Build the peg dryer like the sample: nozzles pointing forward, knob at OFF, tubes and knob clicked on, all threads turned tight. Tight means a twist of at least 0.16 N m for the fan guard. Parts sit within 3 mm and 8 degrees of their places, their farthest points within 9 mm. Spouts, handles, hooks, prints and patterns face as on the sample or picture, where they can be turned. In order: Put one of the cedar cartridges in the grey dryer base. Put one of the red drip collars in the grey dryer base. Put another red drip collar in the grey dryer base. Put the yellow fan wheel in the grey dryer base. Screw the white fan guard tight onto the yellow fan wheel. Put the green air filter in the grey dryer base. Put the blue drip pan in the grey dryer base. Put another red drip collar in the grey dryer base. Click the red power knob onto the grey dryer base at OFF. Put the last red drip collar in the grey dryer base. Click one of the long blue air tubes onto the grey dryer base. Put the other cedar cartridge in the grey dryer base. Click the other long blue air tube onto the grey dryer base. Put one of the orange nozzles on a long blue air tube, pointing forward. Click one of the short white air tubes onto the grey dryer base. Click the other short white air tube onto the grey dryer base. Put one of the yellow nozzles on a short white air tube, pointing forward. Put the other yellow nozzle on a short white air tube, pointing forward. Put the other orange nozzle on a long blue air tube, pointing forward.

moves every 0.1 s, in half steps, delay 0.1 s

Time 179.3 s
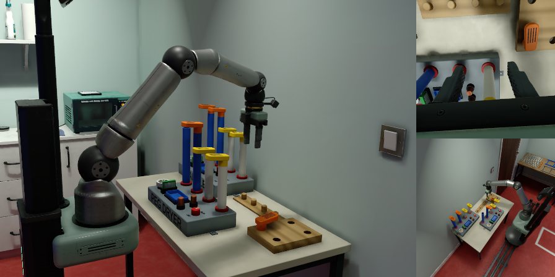C513 R544593629499600499549500413060e479513570

R541578442501498498500
R535584442e535522469
R531584441e543528455
R531584441500498500500e551536445
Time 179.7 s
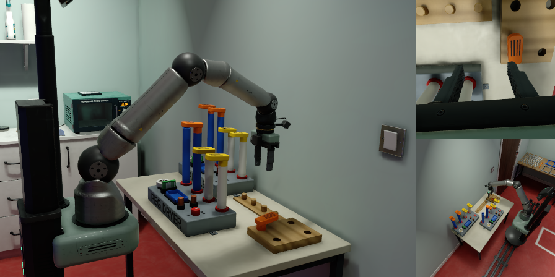C513 R553610616500600500550500413060e486518565

R530586444e550542447
R527586448e547546450
R522584457501498498500e539544464
R519576466e529538482
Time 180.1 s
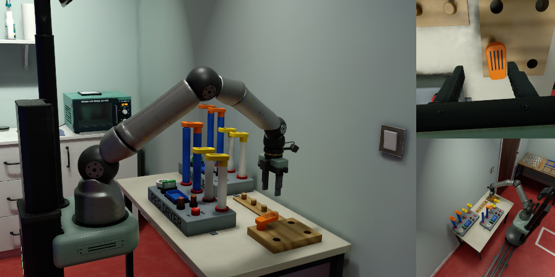C513 R559629604500600500551500414060e497527553

R510546482e514522494
hold
hold
R500500500
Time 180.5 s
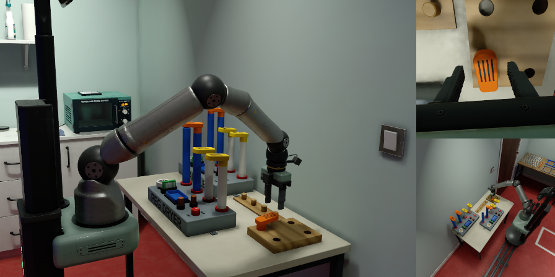C513 R561637601500600500552500414060e501533551

R498506499
R491534495502496501500e515518486
R485564493502494501500e522532482
R491562495e519530491
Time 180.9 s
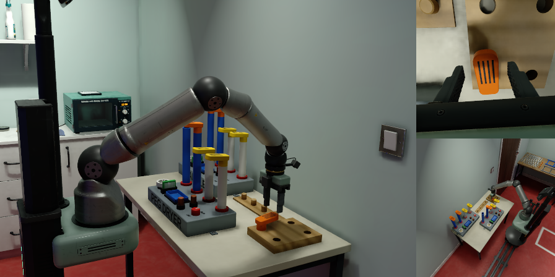C513 R559645600500600501554500416060e504536549

R496542501
R500520500
R500508500
hold
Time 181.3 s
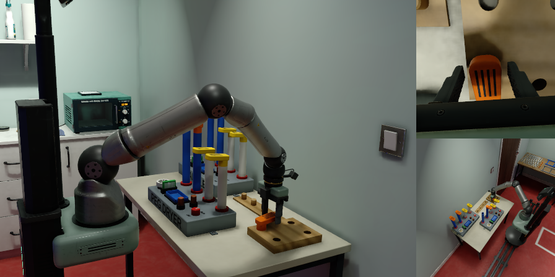C513 R559651600500600501554500416060e506539549

R500500500500500500470
hold
hold
hold
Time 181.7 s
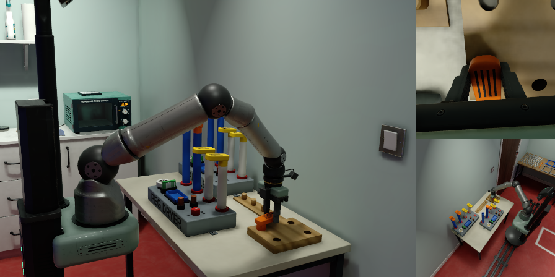C513 R559651600500600501554500416039e506539549

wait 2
R500462500500502500500
R497424503500506500500
R488406517500518500500
R481408534499530502500
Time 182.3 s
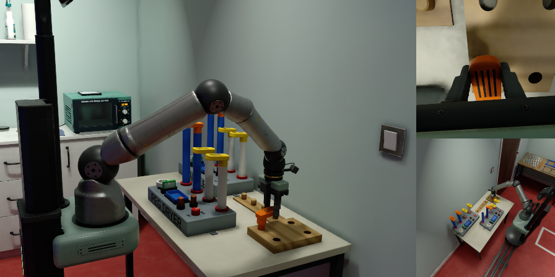C513 R559642600500600501552500415039e503534548

R475408547499536502500
R471410552500538500500
R468414555498538499500
R467416559499538502500
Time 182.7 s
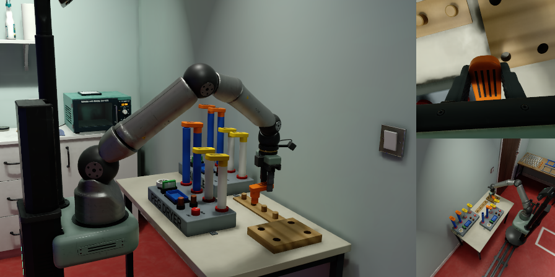C513 R554622610500600501529501404039e494524553

R466418561499538502500
R467418559500536500500
R464420560500536500500
R464420560500538500500
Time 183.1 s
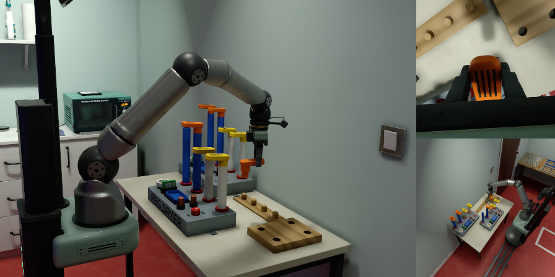C513 R546604623500600500500500400039e486517561

R467418559500538500500
R467418559500536500500
R464418560500536500500
R462422561499538502500
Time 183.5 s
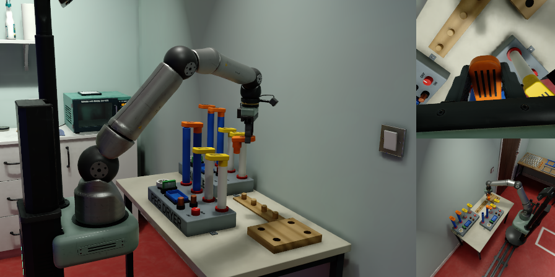C513 R539585636500600500472500404039e480513568

R456426562500538500500
R447434563500536500500
R435442561500536500500
R427454559500538500500
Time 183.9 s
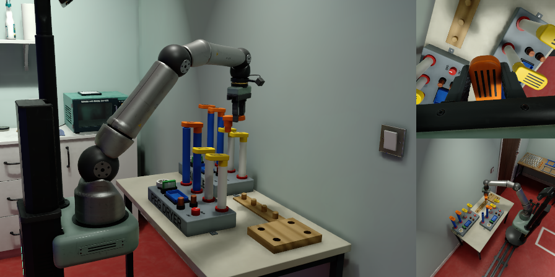C513 R528569649500600500446500416039e474513577

R418468556500538500500
R412480554499538502500
R407494550499538502500
R403500547500536500500
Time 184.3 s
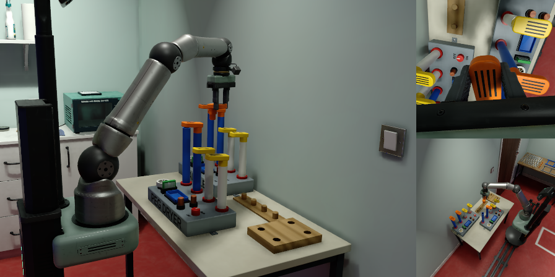C513 R511561662500600500424500435039e467511583

R403504543502536501500
R403510543502538501500
R403514543500538500500
R405518544499536502500
